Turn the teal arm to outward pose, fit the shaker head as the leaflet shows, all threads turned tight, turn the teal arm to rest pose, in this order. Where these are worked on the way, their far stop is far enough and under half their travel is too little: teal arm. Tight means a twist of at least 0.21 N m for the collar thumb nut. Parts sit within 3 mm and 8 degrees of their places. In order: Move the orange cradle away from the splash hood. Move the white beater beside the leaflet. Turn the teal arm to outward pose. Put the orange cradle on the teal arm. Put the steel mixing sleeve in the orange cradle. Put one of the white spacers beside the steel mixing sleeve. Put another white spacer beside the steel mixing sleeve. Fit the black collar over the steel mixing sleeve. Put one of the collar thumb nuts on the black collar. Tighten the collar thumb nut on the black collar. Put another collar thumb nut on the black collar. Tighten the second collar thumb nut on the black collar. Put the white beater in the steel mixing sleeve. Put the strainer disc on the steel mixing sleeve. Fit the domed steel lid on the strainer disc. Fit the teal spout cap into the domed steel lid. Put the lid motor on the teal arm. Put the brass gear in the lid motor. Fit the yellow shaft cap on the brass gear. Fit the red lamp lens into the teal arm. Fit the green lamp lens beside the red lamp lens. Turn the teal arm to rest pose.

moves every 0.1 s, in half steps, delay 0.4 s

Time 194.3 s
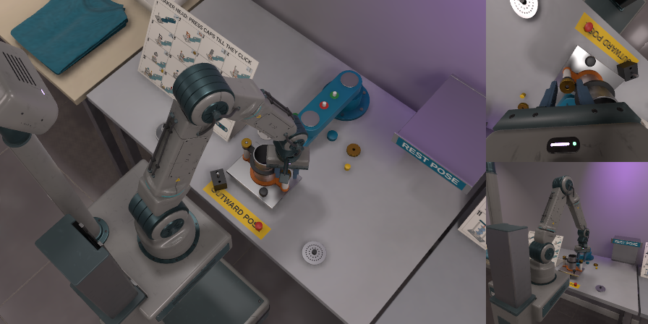C563 R519855423500600500400500507037e474724401

R500500500499396502500
R500500500500398500500
R500500500500398500500
R498500499500396500500e516504472
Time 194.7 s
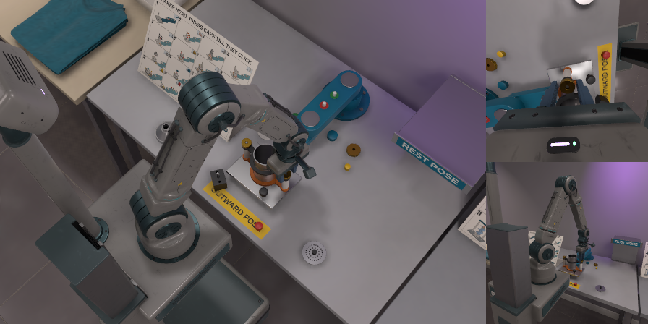C563 R519855424500600500431500428037e477724397

R500500500501396503500
R501500498501396503500
R500500500500396500500
R499500502500396500500
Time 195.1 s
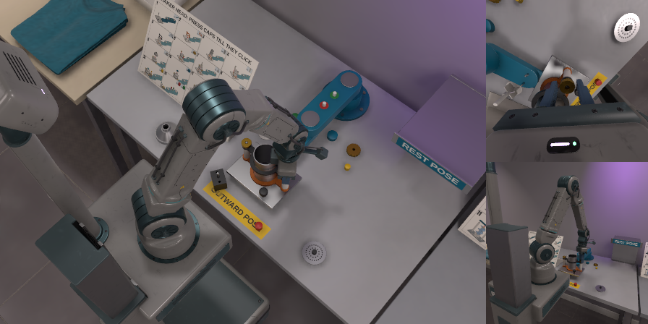C563 R519855424500600500501500400037e479724393

R500500500500396500500
R501502498502396501500
R498500499502396501500
R500500500500396500500e517510466
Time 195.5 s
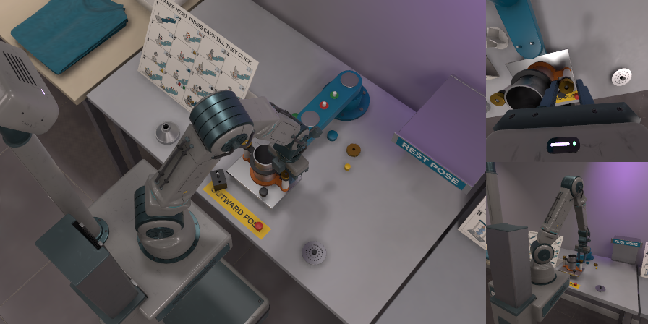C563 R519855424500600500571500430037e483725387

R499500502500396500500
R500500500502398501500
R500500500502398501500
R500500500500396500500
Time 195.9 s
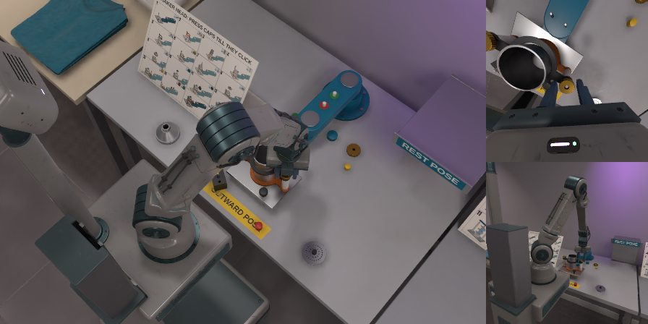C563 R519855424500600500600500500037e486726382

R500500500500396500500
R500500500500396500500
R500502500502400501500e527526458
R500502500502432501500
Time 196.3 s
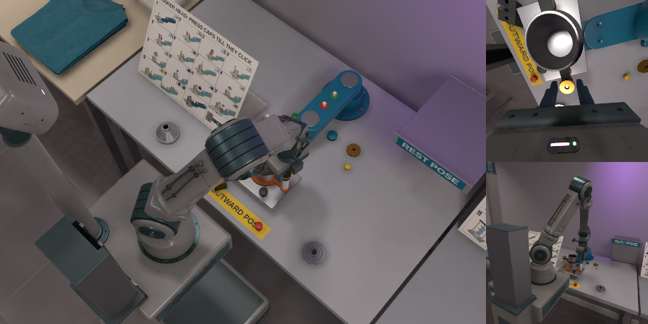C563 R519855424500600500572500570037e490729374

R500500500500472500500
hold
R499500502500500500482
hold
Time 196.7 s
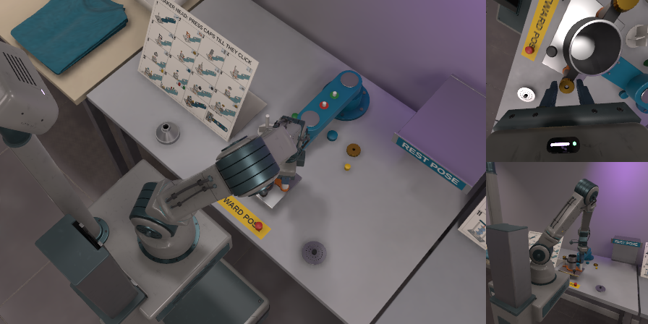C563 R519855424500600500512500599037e496734367

hold
hold
R502500501500504500500
R500500500500536500500
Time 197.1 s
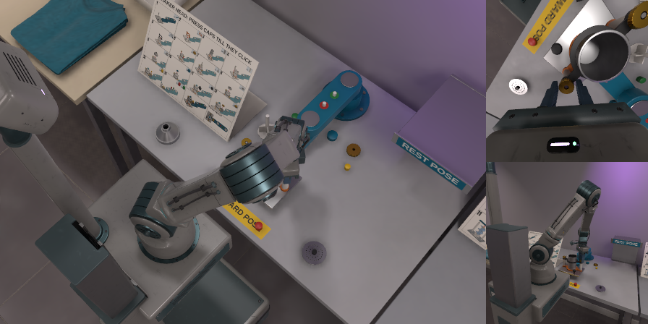C563 R519855424500600500490500600028e496735365

R500500500500576500500
R500500500500598500500
R500500500498604499500
R500500500498604499500
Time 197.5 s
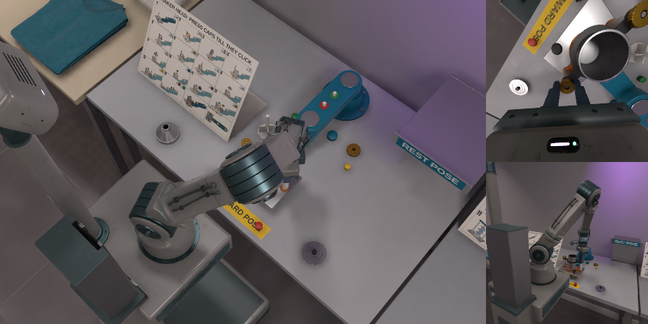C563 R519855424500600500494500600028e496735365

R500500500498604499500e481484533
R500498500498604499500
R500498500498604499500
R500498500498604499500
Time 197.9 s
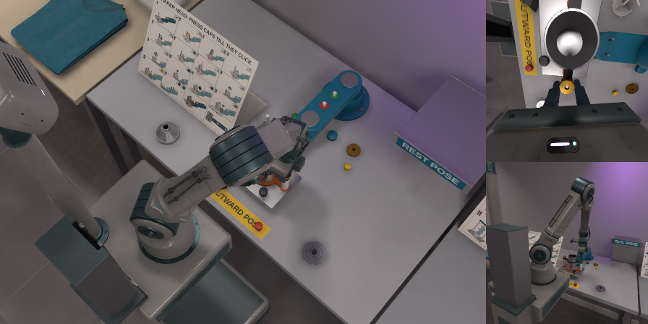C563 R519855424500600500562500579028e492730372

R500498500498604499500
R500498500498604499500
R500498500498604499500
R500498500500604500500
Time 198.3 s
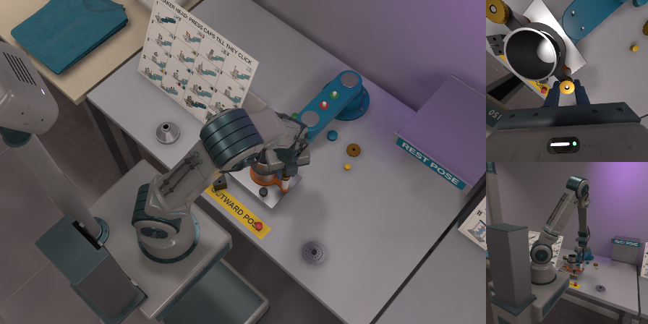C563 R519855424500600500599500513028e487727379

R500498500500604500500
R500498500498604499500e488496518
R500498500498604499500
R500498500500604500500
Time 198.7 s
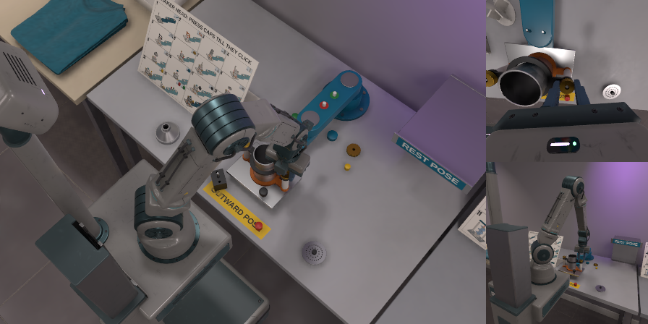C563 R519855424500600500585500448028e483725386

R500498500500604500500
R500498500498604499500
R500498500498604499500
R500498500500604500500
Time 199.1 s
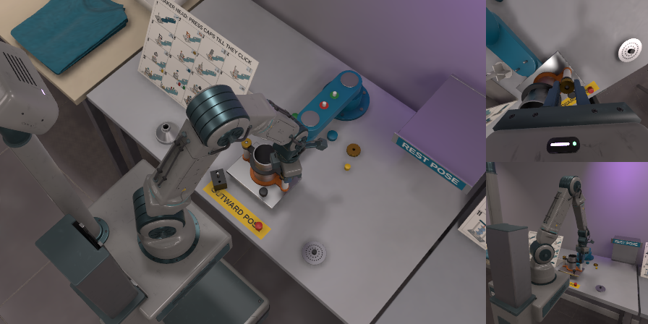C563 R519855424500600500514500401028e481725391

R500496500500602500500
R500496500500602500500
R500496500500604500500
R502496501500604500500
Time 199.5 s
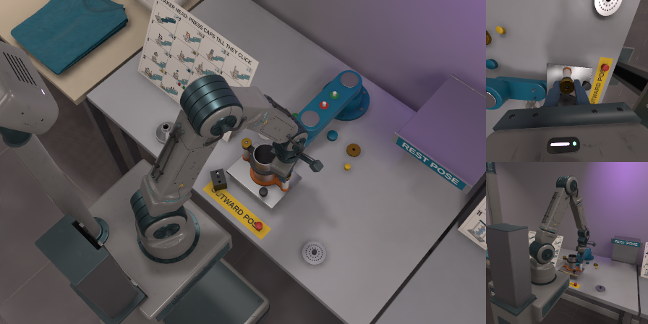C563 R519855424500600500449500414028e478724396

R502496501500604500500e490500515
R502496501500604500500
R502496501500602500500
R502496501500570500500
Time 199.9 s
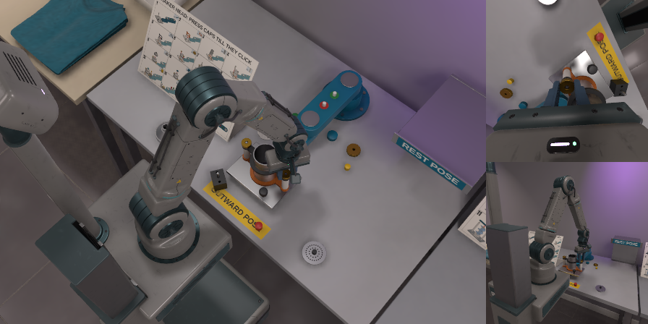C563 R519855424500600500401500484028e475724401

R502496501500528500500
hold
hold
R503496499500498500510
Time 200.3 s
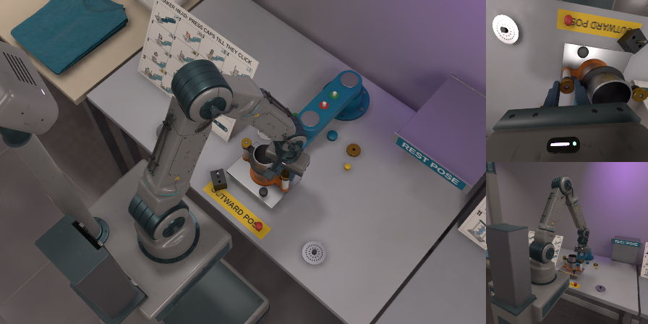C563 R519855424500600500417500555028e473724405

hold
hold
hold
R497500501500484500500
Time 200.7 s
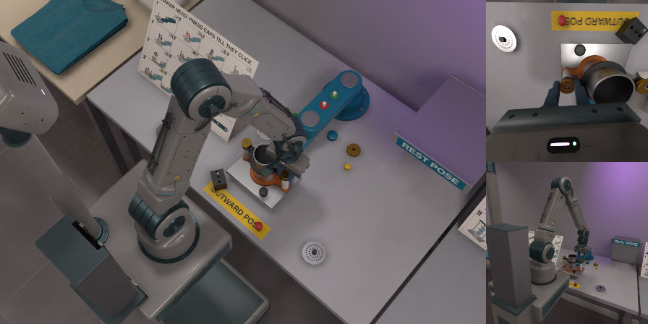C563 R519855424500600500420500560028e472724405

R498500499500444500500
R500500500500410500500
R500500500500396500500
R500500500500396500500
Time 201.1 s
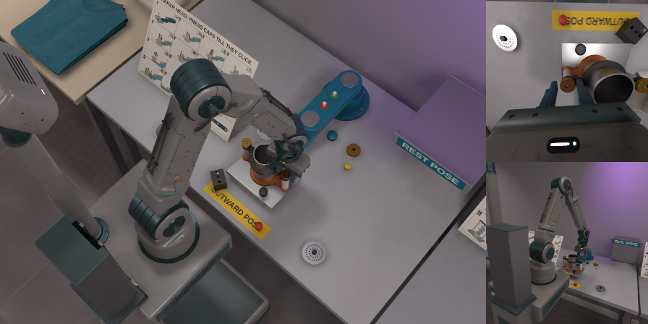C563 R519855424500600500419500559038e472724405

R500500500500396500500
R500500500500396500500e515500474
R500500500499396502500
R501500498499396502500
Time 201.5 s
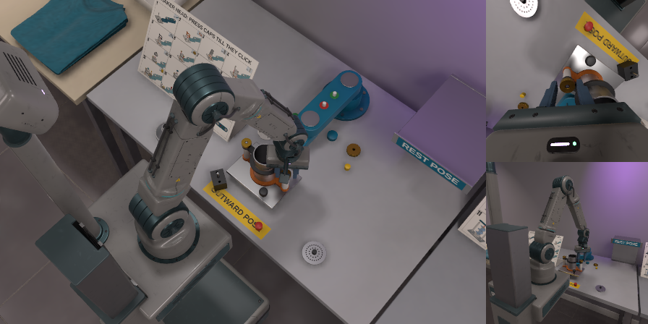C563 R519855424500600500400500497038e474724402

R500500500502396501500
R500500500502396501500
R498500499500396500500
R500500500500398500500
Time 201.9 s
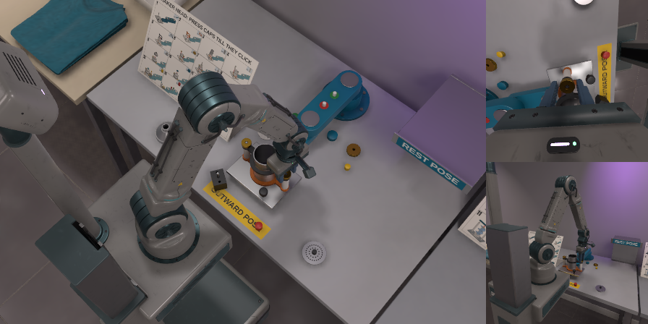C563 R519855424500600500431500428038e477724397

R500500500500398500500
R500500500500396500500
R500500500500396500500e517506470
R500500500500396500500
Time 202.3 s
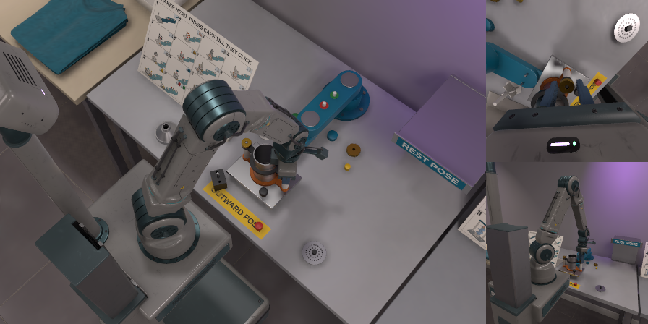C563 R519855424500600500501500400038e479724393

R500500500501396503500
R499500502499396502500
R500500500500396500500
R498500499502396501500
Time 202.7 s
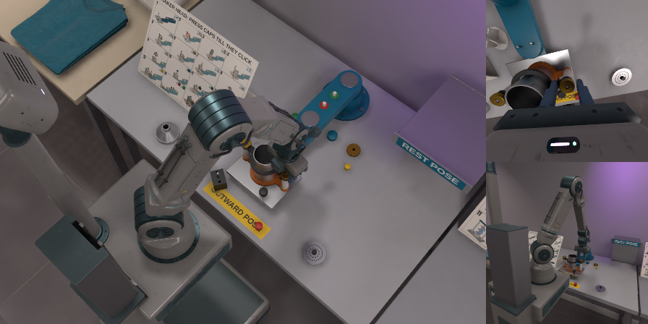C563 R519855424500600500571500429038e482725388

R498500499502396501500
R500502500500396500500e522512466
R500502500500396500500
R500500500500398500500
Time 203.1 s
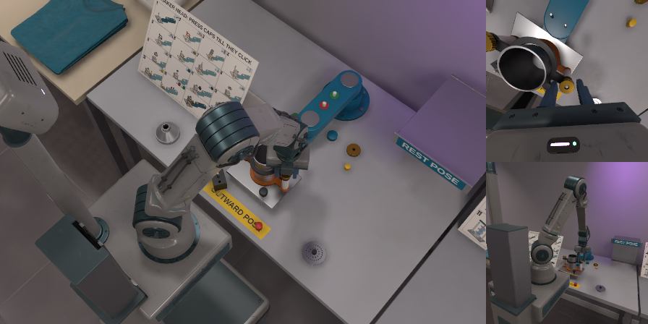C563 R519855424500600500600500490038e485726382

R502500501502398501500
R500500500502396501500
R501500498502396501500
R500500500500412500500e523522465
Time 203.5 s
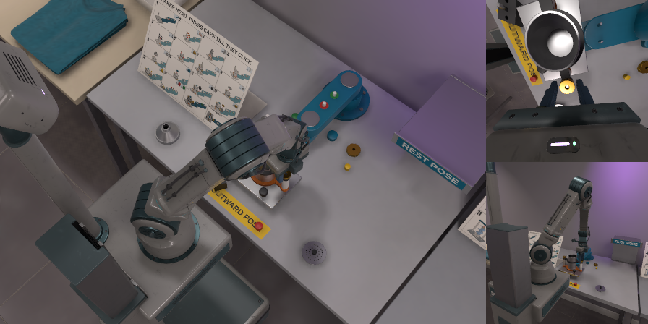C563 R519855424500600500571500570038e490729375

R500500500500452500500
R500500500
hold
R499500502500500500482
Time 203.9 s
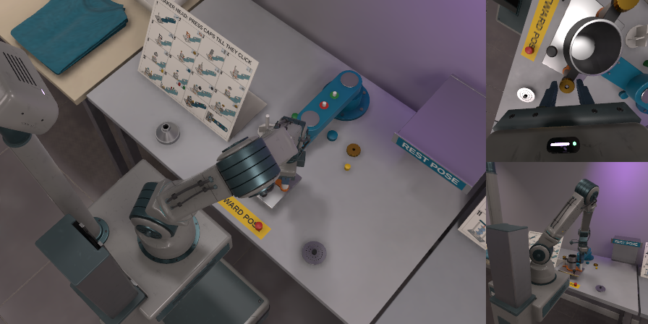C563 R519855423499600500503500600038e495733368

R500500500
hold
hold
R500500500500518500500
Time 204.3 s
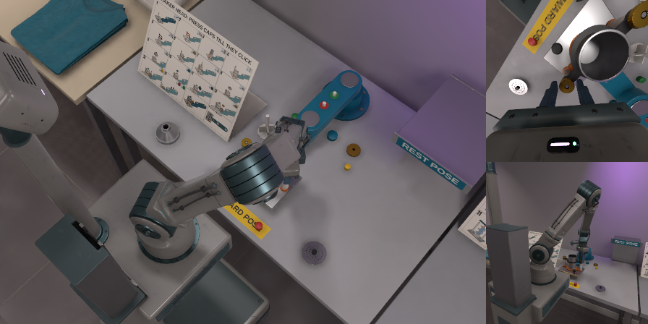C563 R519855424500600500490500600038e497735365

R500500500500558500500
R500500500500592500500
R500500500498606499490
R500500500498608499500
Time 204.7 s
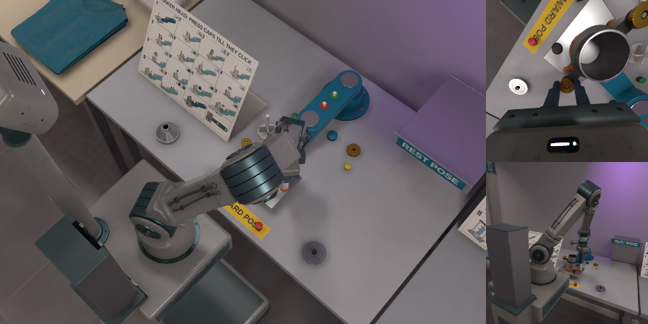C563 R519855424500600500491500600028e497735365

R500500500498606499500
R500500500498606499500
R500500500498606499500e482488531
R500500500498606499500
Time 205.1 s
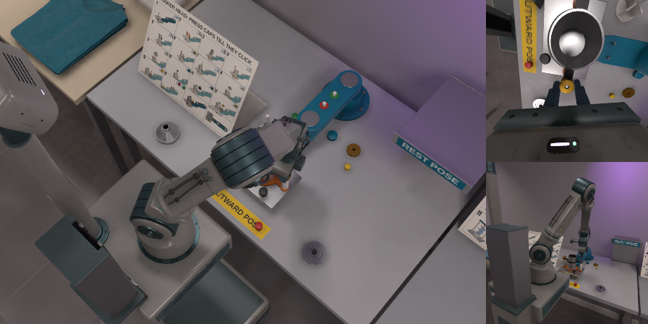C563 R519855424500600500555500583027e492731371

R500500500498608499500
R502498501498608499500
R502498501498606499500
R502498501498606499500
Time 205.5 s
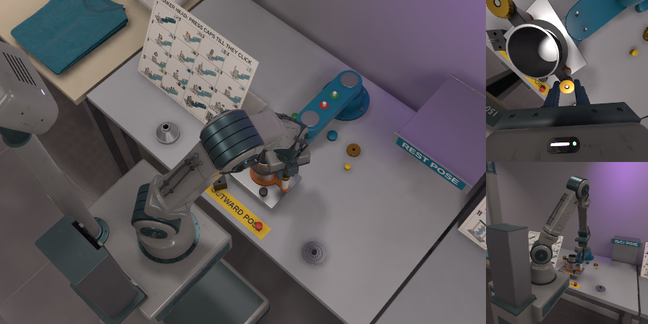C563 R519855424500600501598500519027e487727379

R502498501498606499500
R502498501500606500500
R503498499500606500500
R503498499498608499500e488498518
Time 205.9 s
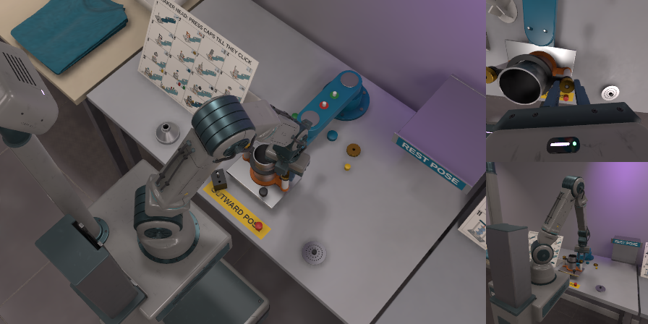C563 R519855424500600500582500443027e483726386

R503498499498608499500
R503498499498606499500
R503498499498606499500
R503498499500606500500
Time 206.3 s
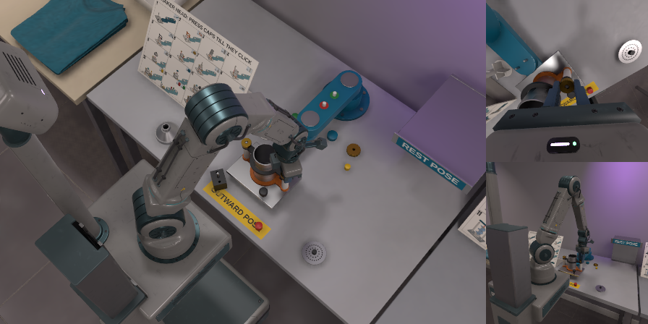C563 R519855424500600501516501401027e480725391

R503498499500608500500
R501498498498608499500
R501498498498606499500
R501496498500606500500
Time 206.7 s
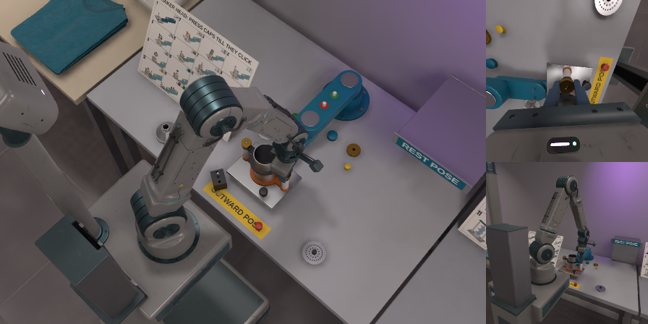C563 R519855424500600501440500420027e478724395

R501496498500606500500
R501496498500592500500e493500515
R500496500499552502500
hold
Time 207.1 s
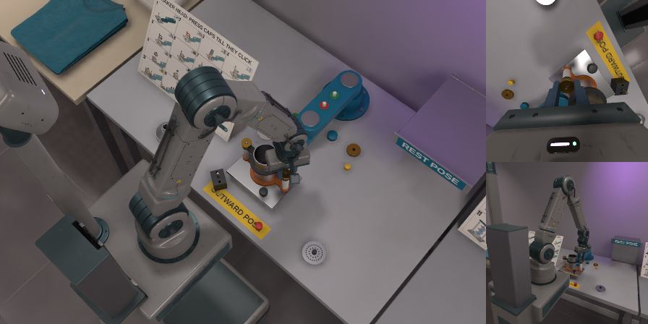C563 R519855424500600500403500477027e475724400

hold
R500496500500502500510
hold
hold
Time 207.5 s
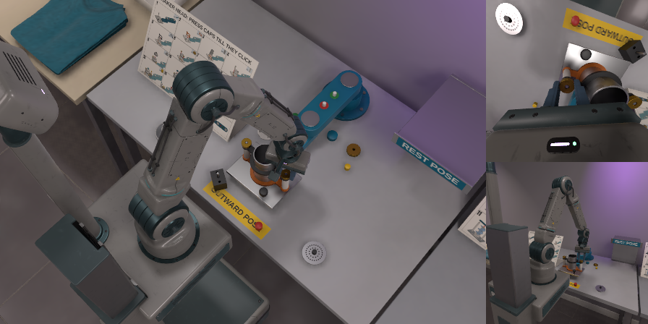C563 R519855424500600500407500537027e473724404

hold
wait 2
R500502500500498500500
R500502500500466500500
R500500500500424500500
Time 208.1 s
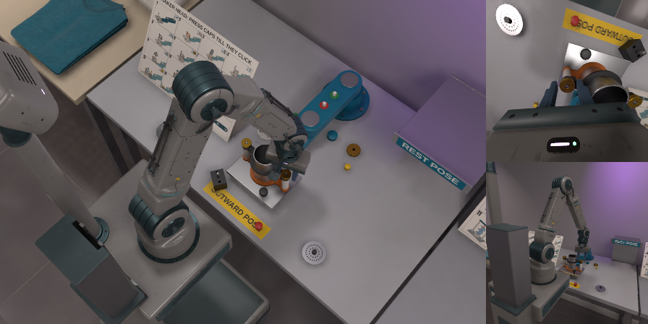C563 R519855424500600500407500538037e473724404

R501500498500400500500
R501500498500396500500
R498500499500396500500
R498500499500396500500
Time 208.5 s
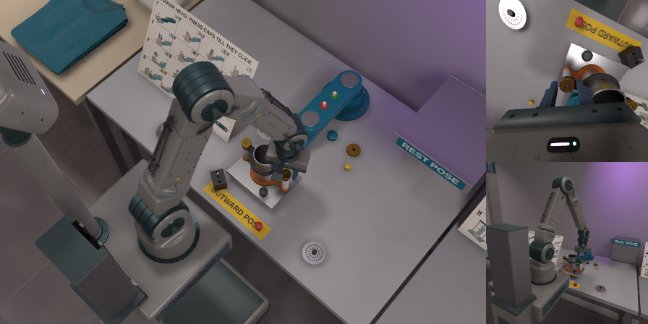C563 R519855424500600500402500521037e474724403

R500500500502396501500
R500500500501396503500e516502472
R500500500500396500500
R500498500500398500500
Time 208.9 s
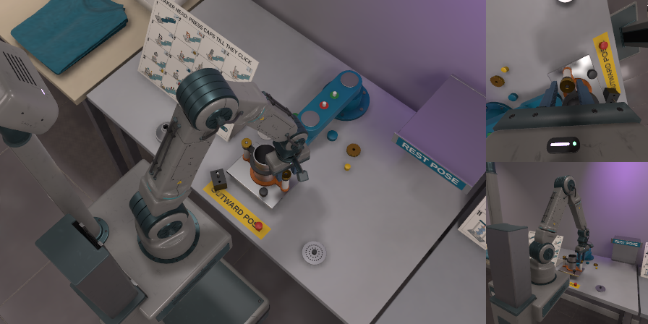C563 R519855424500600500411500455037e476724399

R500488500500430500500
R500476500
R499464502500496500500
R498458503
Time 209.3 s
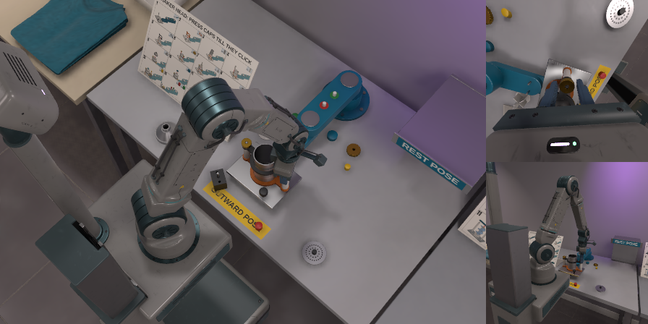C563 R519855424500600500478500402037e478724394

R497444515
R495432533
R489446562
R483474585500500500495
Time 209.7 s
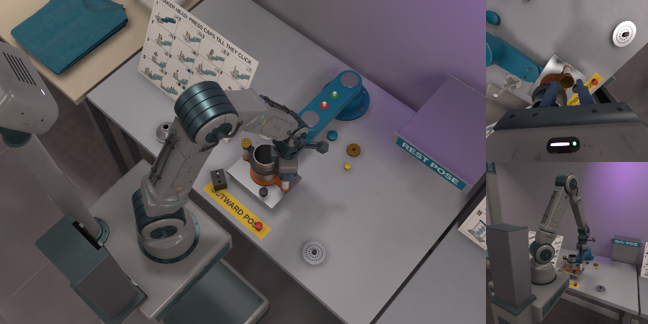C563 R519849424500600500500500400037e476723391

R481502600
R480522604
R479530606
R479532606e542530556
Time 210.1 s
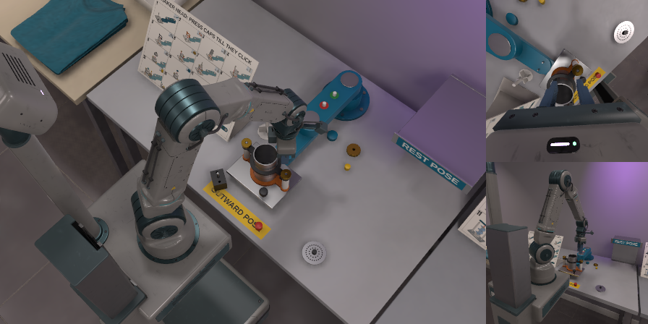C563 R517837433500600500499500400037e467720390

R478532605
R479532603
R481540588
R485550564
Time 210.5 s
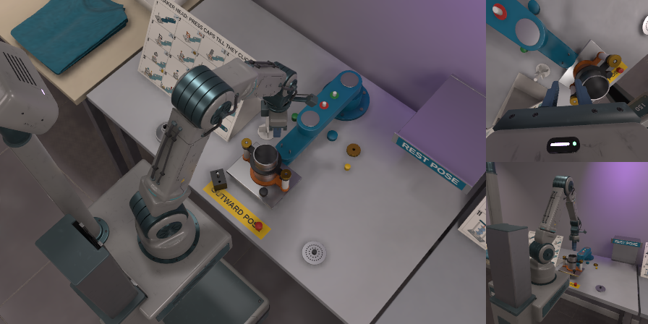C563 R512842456500600500499500400032e473724401

R492546535
R499534513
R501518503
R500508500
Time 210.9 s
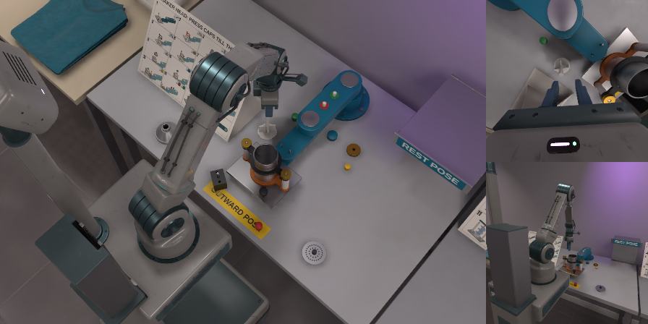C563 R507850476500600500499500400032e480731415

hold
hold
R501514498
R501532498
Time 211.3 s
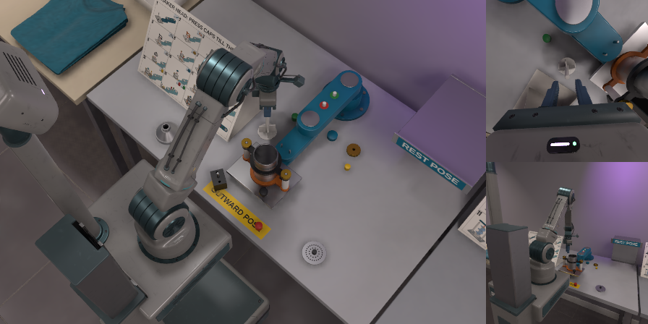C563 R507856479500600500499500400032e483736421

R500546500
R500548500
R500540500
R500526500
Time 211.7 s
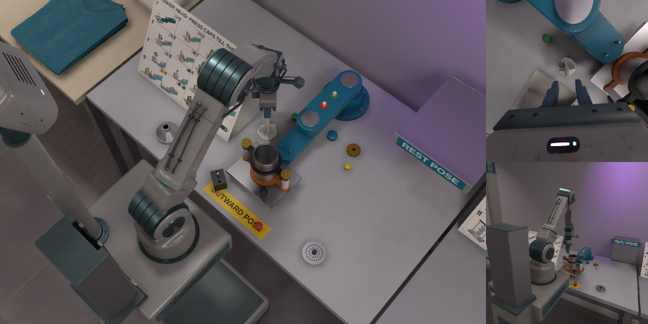C563 R507857479500600500499500400032e483737421

R500512500
hold
hold
R500500500500500500468
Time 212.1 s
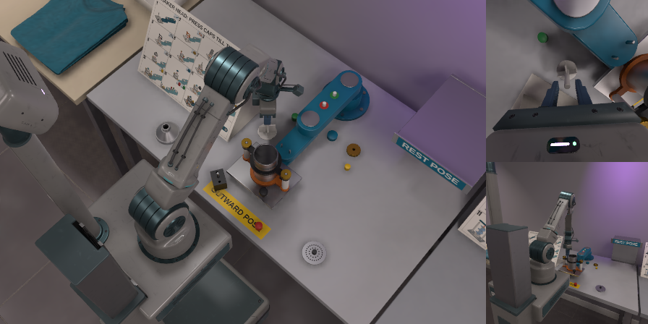C563 R507868479500600500499500400032e486741426

hold
hold
hold
hold
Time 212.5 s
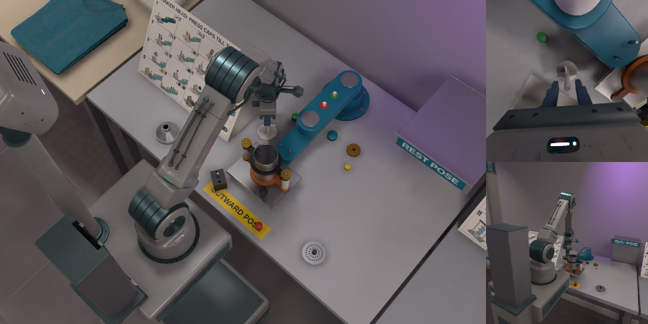C563 R507869479500600500499500400032e487742427

hold
R501480498
R501458498
R500430500
R500408500500498500500e476460456
R499396490499494502500
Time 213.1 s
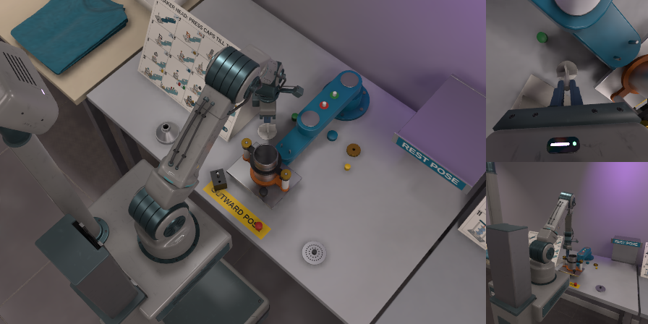C563 R507869479500600500499500400011e487742427

R500394478499490502500
R498398466500484500500
R497406453500476500500
R497418438500470500500
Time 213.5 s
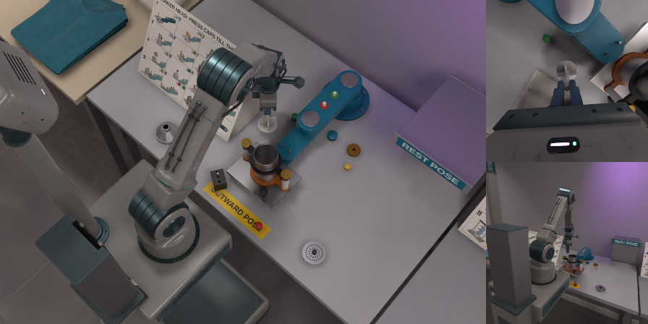C563 R507858479500600500499500400011e483735420

R498432430499466502500
R496448426499462502500
R496458426499462502500
R496462426500462500500
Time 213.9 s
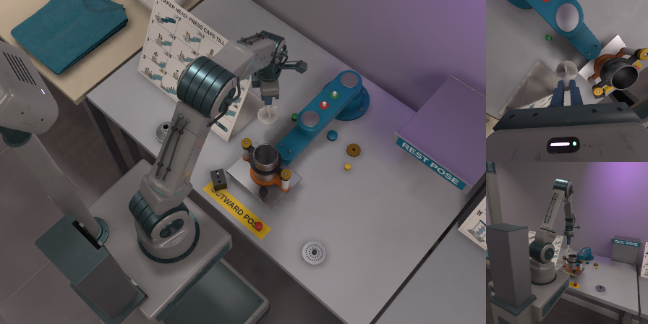C563 R507833472500600500512500401011e474725406

R496466426500462500500
R495476427500464500500
R496490433497466501500
R498516448497474501500
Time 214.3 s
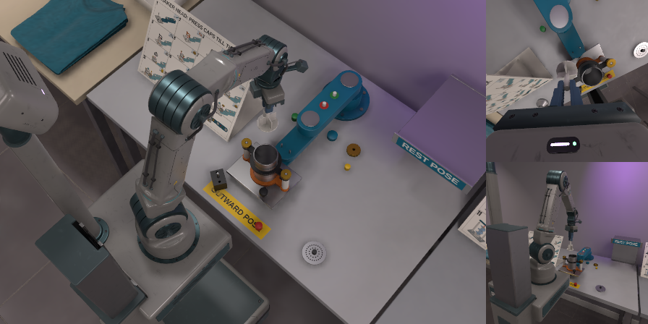C563 R506821456500600500538500408011e462719394

R499536468500484500500
R500540486500492500500
R499530494
R498516499
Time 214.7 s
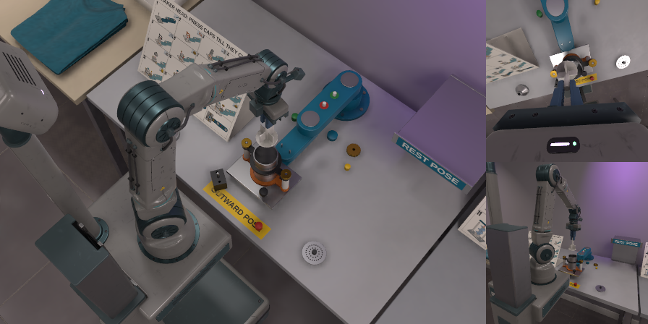C563 R505816441500600500561500421011e450716386

hold
hold
hold
hold
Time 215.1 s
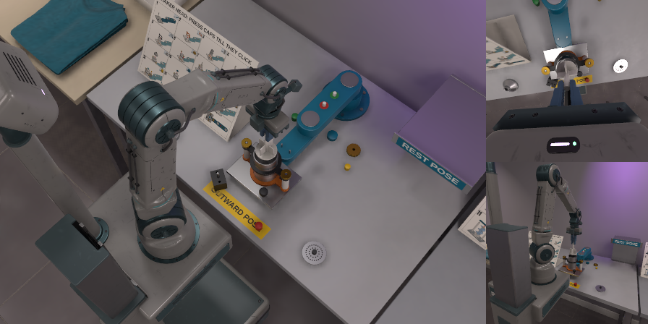C563 R505823436500600500568500426011e452716386

R500502500
R499506497
R499510497
R500510500
R500510500
R500510500
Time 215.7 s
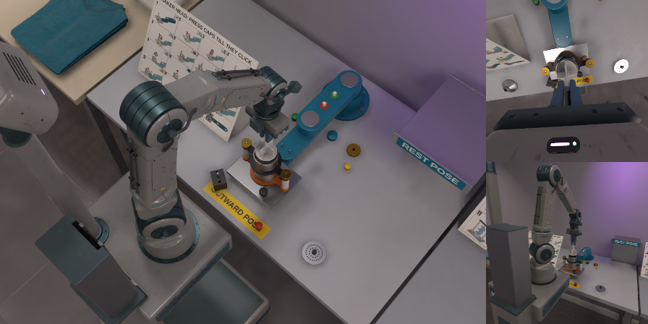C563 R505824436500600500567500426011e452716387

R500510500
R500510500
R500508500
R500508500
